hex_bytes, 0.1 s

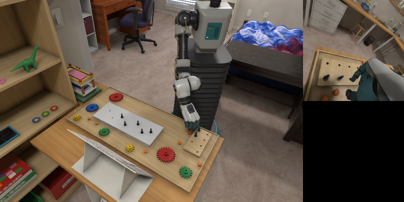R 214 800 732, 0 100 0, 47 0 -89, 10, tips 15 29 125, 16 65 125, 6 43 74, -10 40 66, -21 39 59. Base. Camera 886, 1 65 76, 100 -1 0

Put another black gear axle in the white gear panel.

84184483C800800800E5C800800800800800800800800800800800800800800800800800800
